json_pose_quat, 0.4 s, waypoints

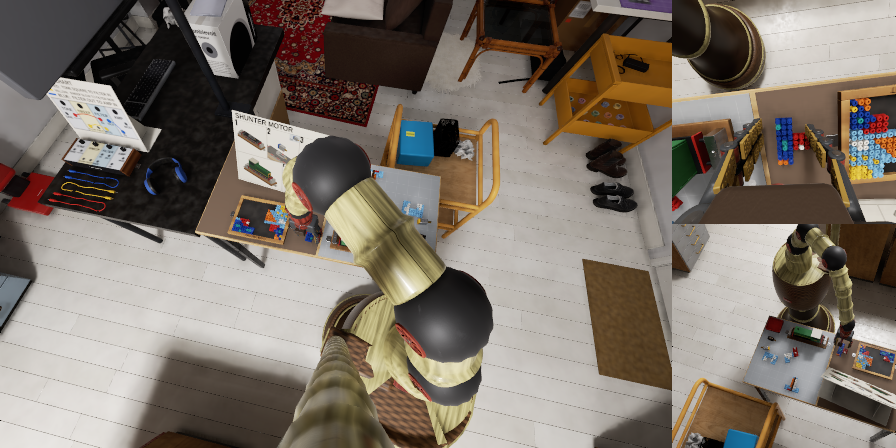R 283 442 38, 0 -1 -100, -11 99 -1, 68. Base. Camera 27 220 1003, 33 13 -93, 38 -92 0
{"arm": {"position": [0.283, 0.442, 0.038], "rotation": [0.002, 0.055, -0.998, 0.003], "gripper": 0.068}, "base": [0.000, 0.000, 0.000]}

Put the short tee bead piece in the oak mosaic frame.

{"arm": {"position": [0.284, 0.442, 0.027], "rotation": [0.001, 0.055, -0.998, 0.001], "gripper": 0.045}}
